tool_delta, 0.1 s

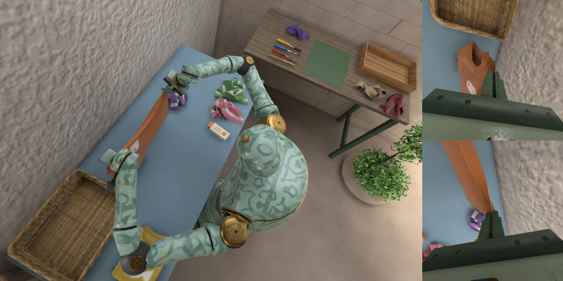R -118 826 660, -52 82 25, -74 -57 35, 3. L -304 822 268, -52 82 25, -74 -58 34, 3. Base. Camera 1148, 11 90 43, 99 -12 0

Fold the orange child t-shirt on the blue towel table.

R500477499505500500497 L501477499505500500497 B500500500
